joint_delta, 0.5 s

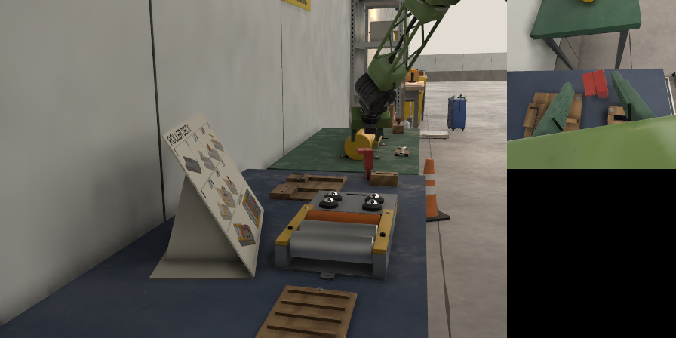R joints 13 53 84 81 -20 117, 1101 -333 135, 58 -49 -65, -64 -77 0, 66. Torso joints 694. Base. Camera 4 896 384, 79 -57 -21, -59 -81 -3

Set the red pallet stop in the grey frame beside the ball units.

R508530471482508509500 B500500500
